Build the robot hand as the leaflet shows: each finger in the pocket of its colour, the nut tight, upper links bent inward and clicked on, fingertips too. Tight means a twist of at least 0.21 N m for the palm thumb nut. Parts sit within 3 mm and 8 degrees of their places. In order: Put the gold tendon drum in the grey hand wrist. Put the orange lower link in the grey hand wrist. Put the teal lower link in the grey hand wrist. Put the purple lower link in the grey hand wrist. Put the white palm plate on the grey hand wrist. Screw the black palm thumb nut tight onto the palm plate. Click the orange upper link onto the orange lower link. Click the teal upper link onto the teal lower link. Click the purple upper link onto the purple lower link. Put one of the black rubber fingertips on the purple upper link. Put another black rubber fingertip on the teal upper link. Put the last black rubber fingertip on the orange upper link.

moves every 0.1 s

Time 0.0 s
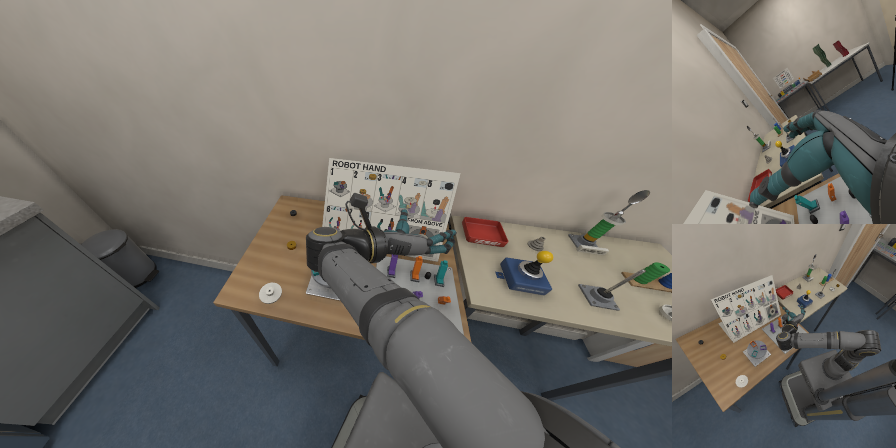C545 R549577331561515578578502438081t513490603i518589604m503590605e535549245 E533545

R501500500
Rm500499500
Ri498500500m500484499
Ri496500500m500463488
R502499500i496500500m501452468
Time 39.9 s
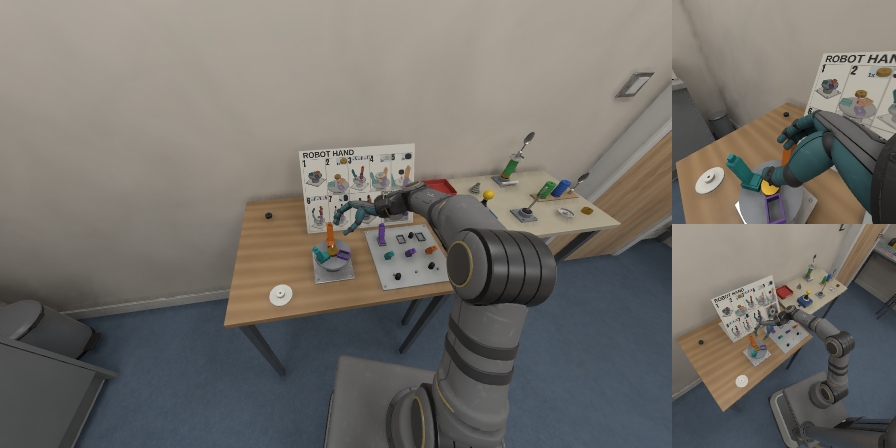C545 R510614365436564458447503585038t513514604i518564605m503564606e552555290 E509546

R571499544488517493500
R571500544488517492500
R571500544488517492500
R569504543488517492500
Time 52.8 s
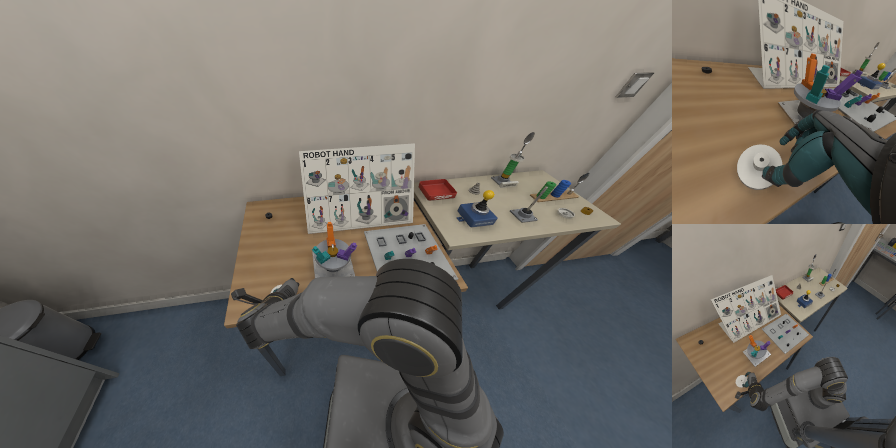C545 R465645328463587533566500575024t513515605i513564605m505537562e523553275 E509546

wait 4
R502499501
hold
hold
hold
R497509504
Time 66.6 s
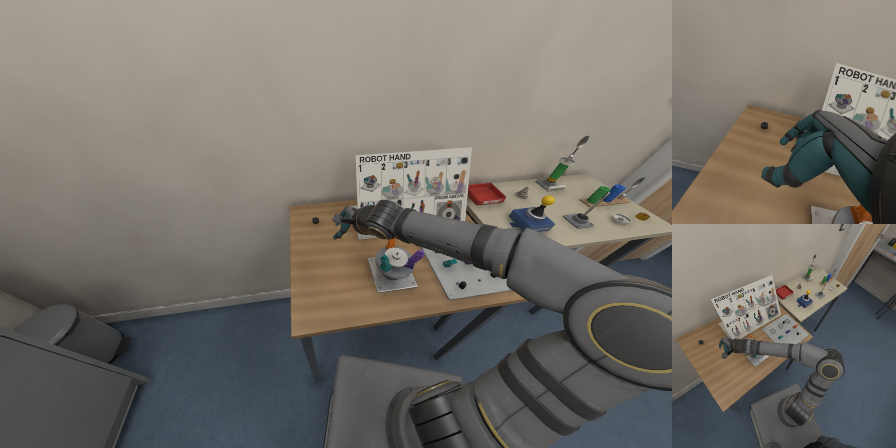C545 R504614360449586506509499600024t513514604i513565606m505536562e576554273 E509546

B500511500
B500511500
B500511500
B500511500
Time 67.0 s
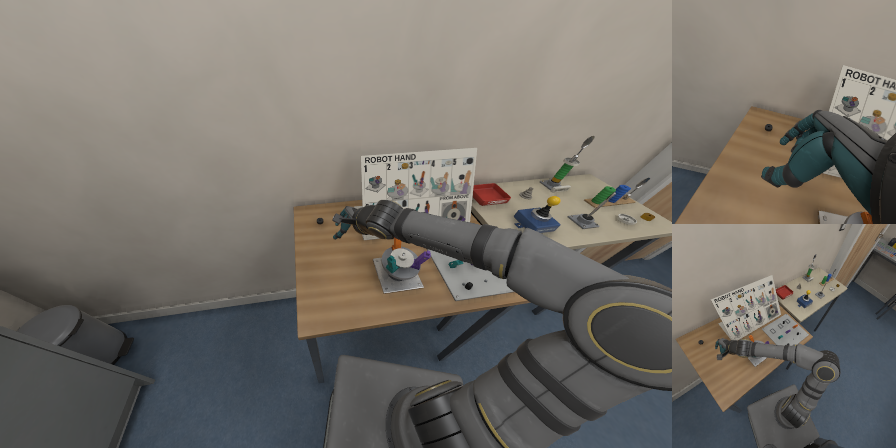C545 R504614360449586506509499600024t513514604i513565606m505536562e576554273 E509546

B500510500
B500510500
B500509500
B500509500
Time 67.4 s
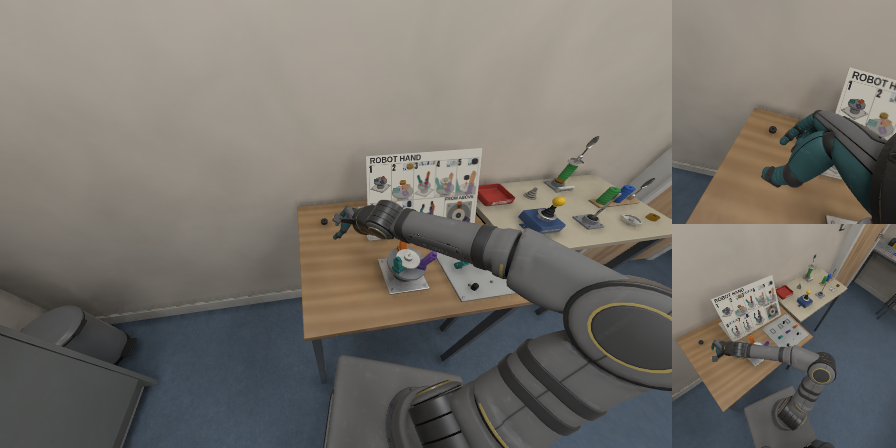C545 R504614360449586506509499600024t513514604i513565606m505536562e576554273 E509546

B500508500
B500507500
B500506500
B500506500
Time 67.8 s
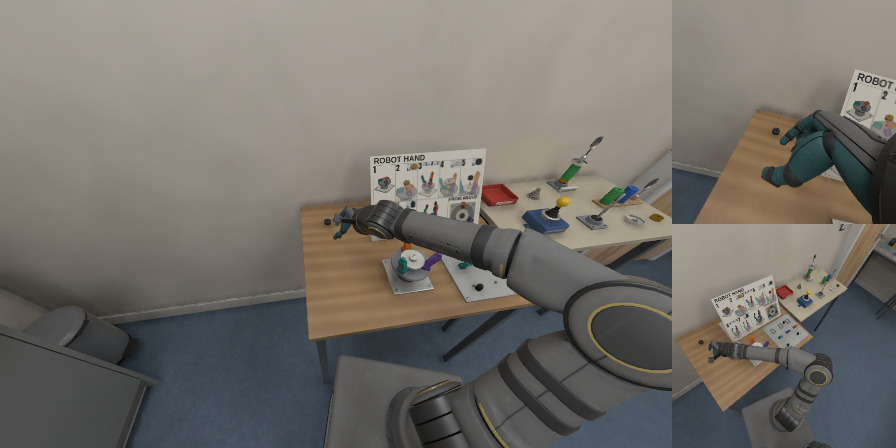C545 R504614360449586506509499600024t513514604i513565606m505536562e576554273 E509546

B500505500
B500504500
B500503500
B500503500
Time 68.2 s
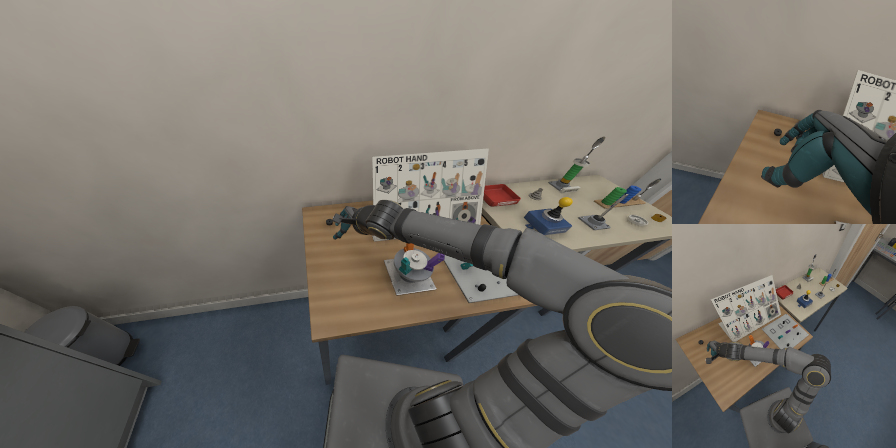C545 R504614360449586506509499600024t513514604i513565606m505536562e576554273 E509546

hold
hold
hold
hold
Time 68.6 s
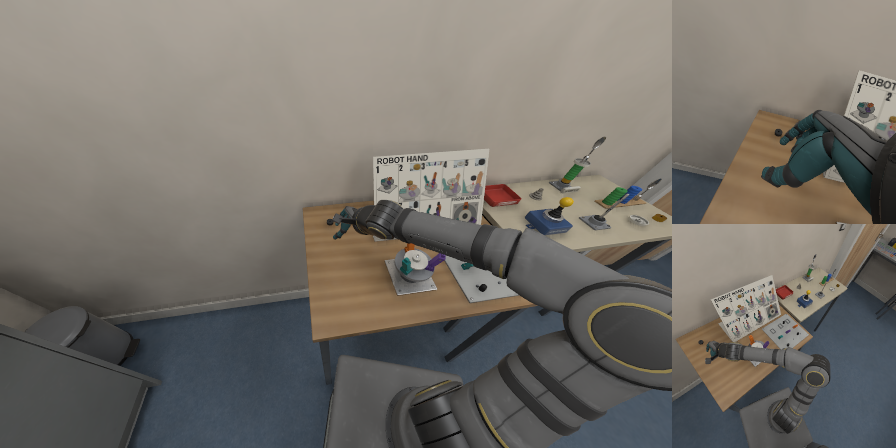C545 R504614360449586506509499600024t513514604i513565606m505536562e576554273 E509546

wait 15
R501499502
R501498506501501502500
R502496514502502504500
R503495522504503506500e501504511
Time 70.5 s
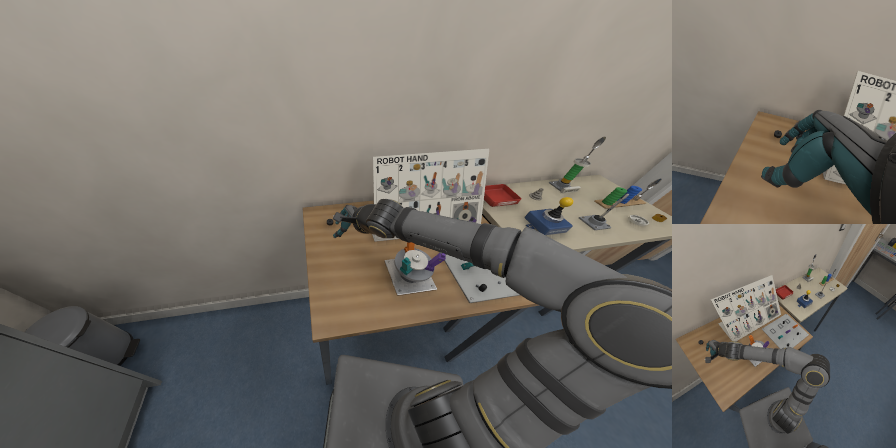C545 R504614362448585507510498599024t513514604i513565606m505536562e576554273 E509546

R504493531505504508500e501506516
R506494539506505510500e500508520
R507496546507506511500e497509524
R508500551507506511500e494511528
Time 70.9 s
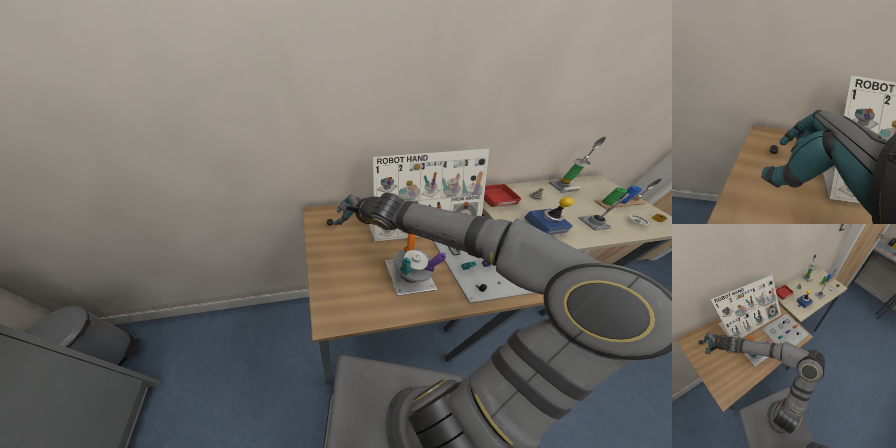C545 R505612373440579514516494599024t513514604i513565606m505536562e576557280 E509546

R509504554507505511500e491512531
R509511555507504509500e487513534
R509517555507502507500e481514535
R507525552507500504500e476515536
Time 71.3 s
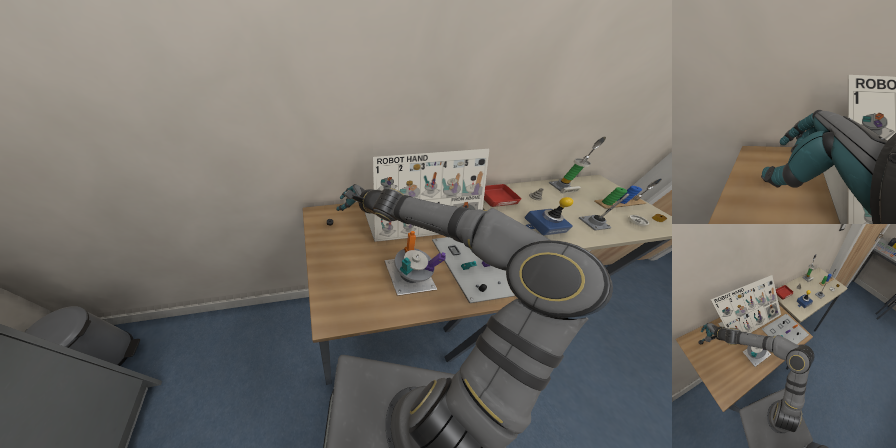C545 R507614391433571522521489597024t513514604i513565606m505536562e573562291 E509546

R504531547506497501500e470516535
R501535540504493497500e465517534
R497538533502490493500e461518532
R493539526501487488500e459520529
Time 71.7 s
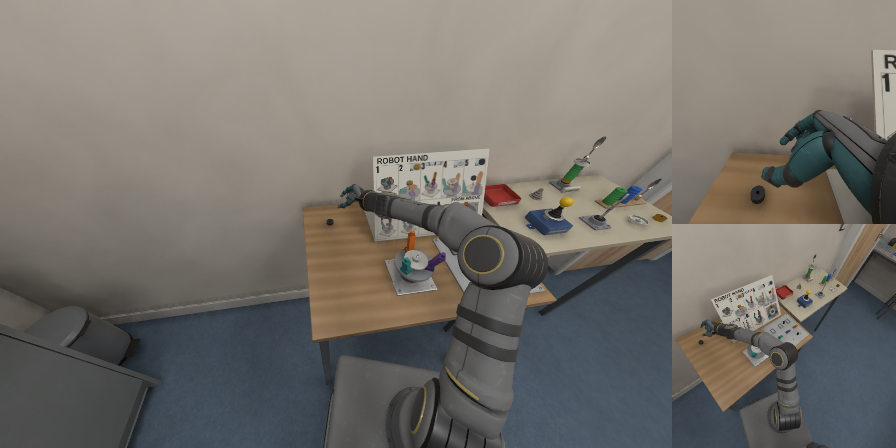C545 R508625405432570522515484598024t513514604i513565606m505536562e563567302 E509546

R490539519499485484500e457520525
R488535512498484481500e454519520
R487530507496484477500
R486523502496485475500
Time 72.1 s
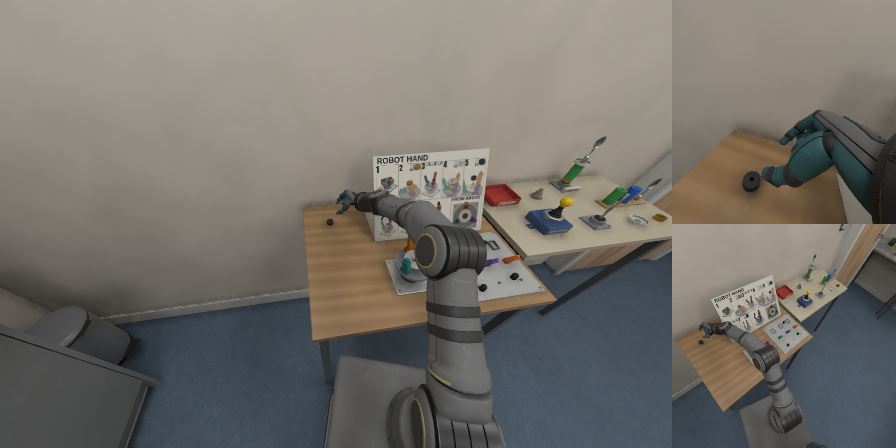C545 R505638410444582509494485599024t513514604i513565606m505536562e548573309 E509546

R486515500496486473500
R487507498497488472500
R487500498498490473500e458510498
R487494497499492474500
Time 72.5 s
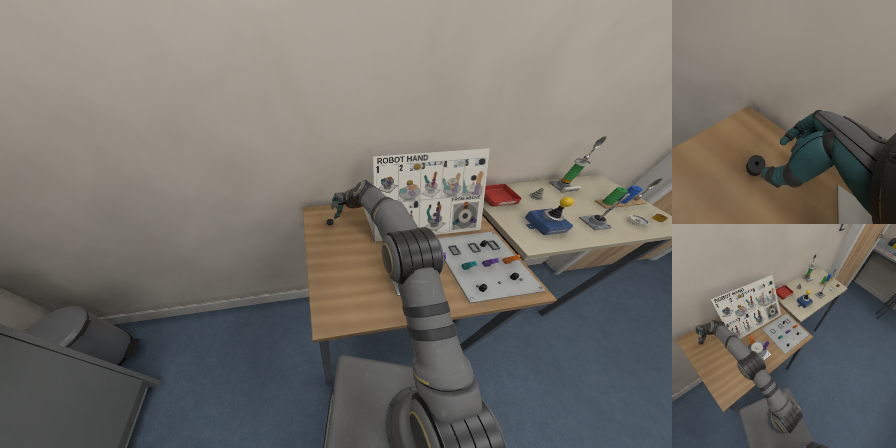C545 R501643409471596499476493597024t513514604i513565606m505536562e535578310 E509546

R488490498500494477500
R489488498501496480500
R491488498502497484500
R494491498502498489500
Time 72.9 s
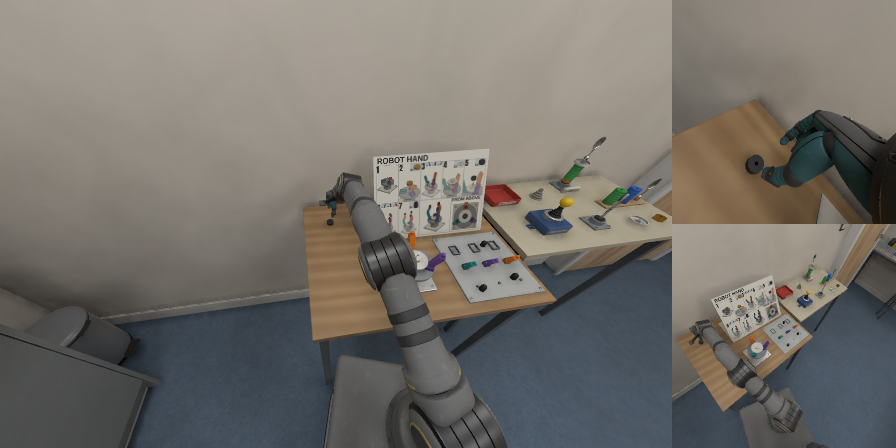C545 R498640408494600499469499595024t513514604i513565606m505536562e525580309 E509546

R496493499
hold
R500498500500500499500
hold
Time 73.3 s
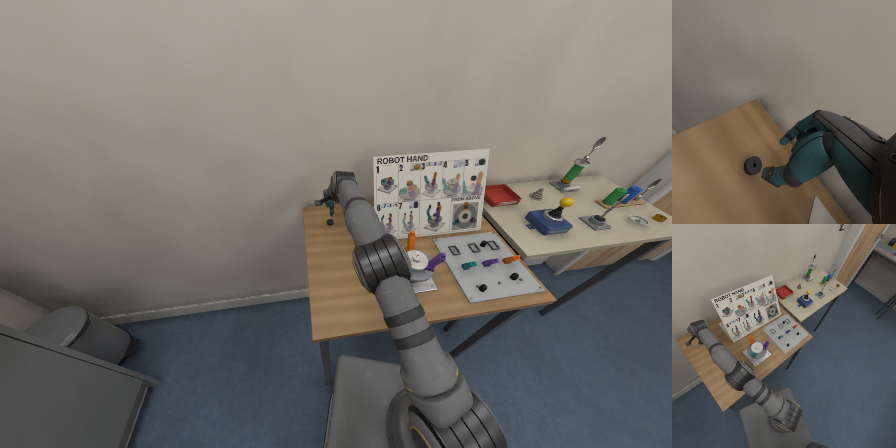C545 R497638408500600500468500595024t513514604i513565606m505536562e524580308 E509546

hold
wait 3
R502499499
hold
hold
